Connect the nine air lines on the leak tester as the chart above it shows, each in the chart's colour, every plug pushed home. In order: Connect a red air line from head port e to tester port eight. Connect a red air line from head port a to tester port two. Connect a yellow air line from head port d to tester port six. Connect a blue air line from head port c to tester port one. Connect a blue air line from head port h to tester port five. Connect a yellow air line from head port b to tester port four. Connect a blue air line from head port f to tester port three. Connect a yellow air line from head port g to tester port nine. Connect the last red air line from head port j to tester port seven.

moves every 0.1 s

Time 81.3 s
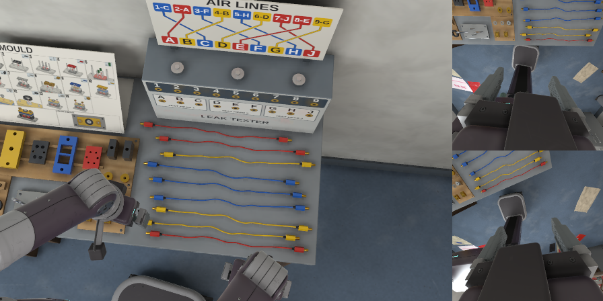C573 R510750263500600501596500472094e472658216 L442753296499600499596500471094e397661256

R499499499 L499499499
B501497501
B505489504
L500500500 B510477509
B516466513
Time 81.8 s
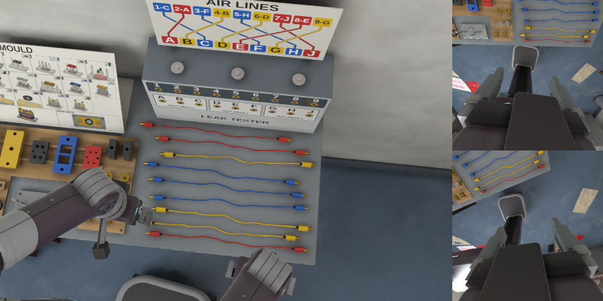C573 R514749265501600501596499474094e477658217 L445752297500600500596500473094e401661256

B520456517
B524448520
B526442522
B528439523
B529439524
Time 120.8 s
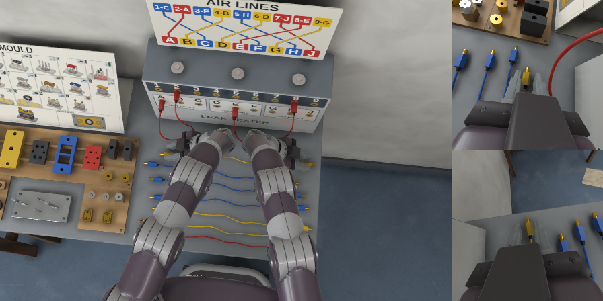C573 R559867354572569493491500400027e524773314 L451868362428569506508500600027e476773319

R499509498 L500509498
R500503499 L500504498500500500500
R500501499
hold
R500499499501500500473 L500499499500500500473
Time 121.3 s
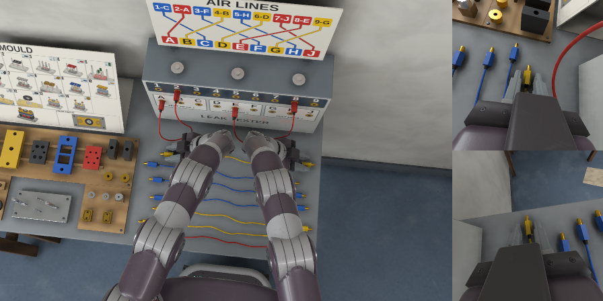C573 R559869354572569494491500400027e524776314 L451869362427569506508501600027e476775319

hold
hold
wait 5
R500499498
hold
hold
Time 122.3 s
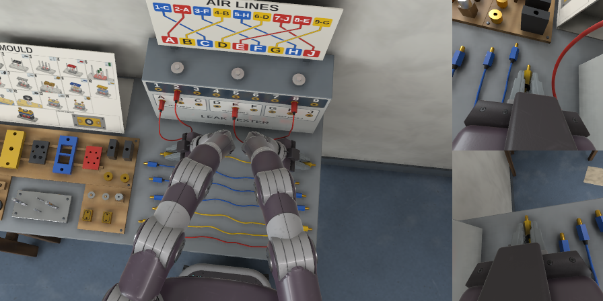C573 R559869354572569494491501400015e524776314 L451869362427569506508501600015e476775319

hold
R499481491500496500500 L498481491500504500500
R497464481501492501500 L497464483501508500500
R494457471502487501500 L498458473501513499500
R492463463501484501500 L498465467500517500500
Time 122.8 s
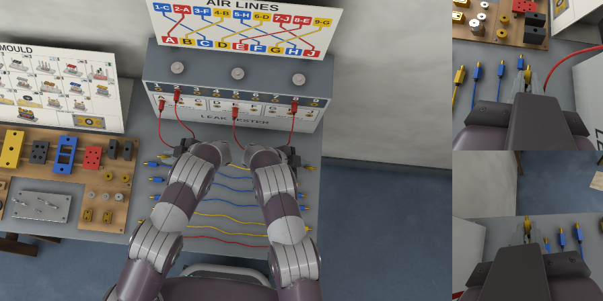C573 R557856346572569506506503400015e523758311 L450857354430569517523499597015e477758317

R489469464501482501500 L499471466500519500500
R488473468502482502500 L501476469500519499500
R486475472502481502500 L504480473500520499500
R484476475502481502500 L506481476500520500500
R483476479502481502500 L508481479500520500500
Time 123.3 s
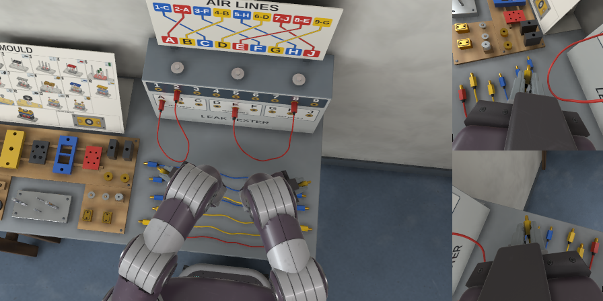C573 R550843331563571532539507408015e518736299 L452846340441570541556498583015e479738306

R482475483502481502500 L510481482500519499500
R481474487502481502500 L512481485500519499500
R480473490502481502500 L514481487501520499500
R478472493502481502500 L516480490501520499500
R477471495502481502500 L517479492501520499500
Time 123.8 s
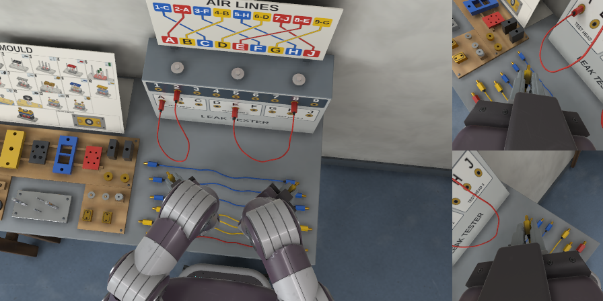C573 R539829326545571554567512427015e517721285 L459836334461570560581496558015e479727295

R476471498502481501500 L519478494500520500500
R475470501502481501500 L520478497500520500500
R474470504502481502500 L522478500501520499500
R474470508503481502500 L523479503501520499500
R473473513503480502500 L525481508501520499500
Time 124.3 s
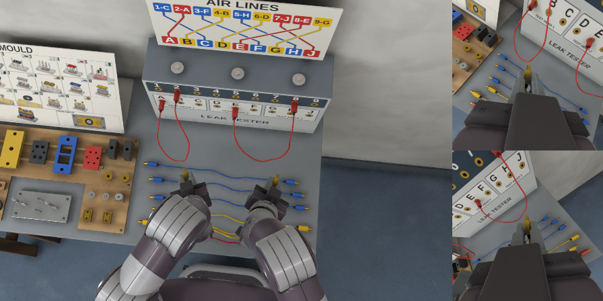C573 R526814328522569569588517455015e521709271 L470825333485570570597495525015e474717286

R473476519502480502500 L525483514501520499500
R474481531502481502500 L527488525500520499500
R476487541502482503500 L528494536500519499500
R482495550502485502500 L524504545500515499500
R489501555502489502500 L520511551501511499500
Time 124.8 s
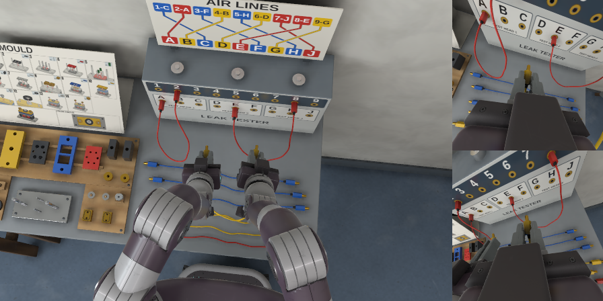C573 R514808347498567574597520484015e526707271 L484823350508570571600494494015e469715289

R495504556501493501500 L515517553501508499500
R500504555501496501500 L511519553
R503502551 L507518550500502500500
R504502544 L505515543
R503500527501500500500 L502508526
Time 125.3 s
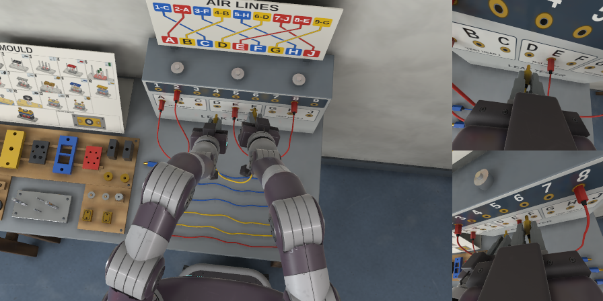C573 R515810374493567574597521490015e527716286 L489832376513570570599494488015e469728304

L500502509
R500499499 L500499500
R500499498 L500499498
hold
hold
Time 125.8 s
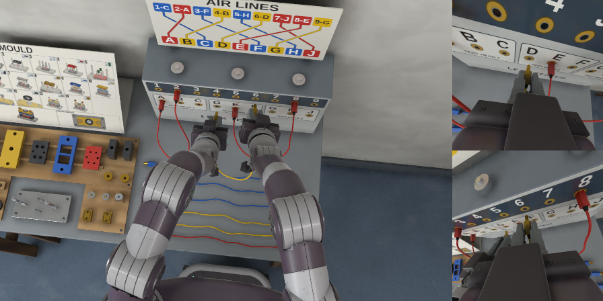C573 R515810375493566574597521490015e528718288 L489832376513569571599494488015e469730305

hold
hold
hold
R500498502500499500500 L500499503501500499500
R500497507 L499500508
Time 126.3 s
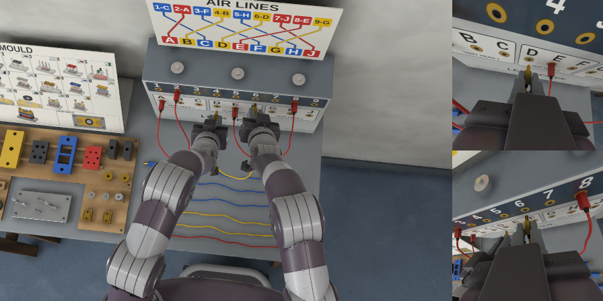C573 R515809375493566574597521490015e528718288 L489832377514569571599493488015e469730306

R500498510 L500500511501500500500
R501499510 L501499510
R501498512 L502498512
R502498514 L501499514
R502499518 L502499518
